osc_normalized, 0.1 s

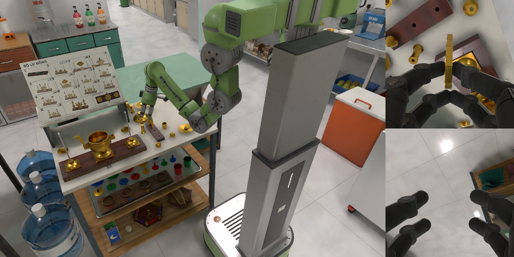R 390 -465 233, 22 -10 -97, 42 91 0, 45, tips 18 -31 147, 18 31 147, -18 30 147, -18 -31 147. L 444 375 174, 15 23 -96, -83 55 0, 1, tips 19 7 146, 18 -10 146, -18 -4 145, -18 6 145. Base. Camera -589 724 901, 68 -41 -61, -53 -85 -3

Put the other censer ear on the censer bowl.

[0.000, 0.002, 0.001, 0.000, 0.000, 0.000, 0.27, 0.000, 0.000, 0.000, 0.000, 0.000, 0.000, 0.000, 0.000, 0.000, 0.000, 0.000, 0.000, 0.005, 0.046, 0.062, -0.004, 0.000, -0.216, 1.00, 0.000, 0.000, 0.000, 0.000, 0.000, 0.000, 0.000, 0.000, 0.000, 0.000, 0.000, 0.000, 0.000, 0.000, 0.000]
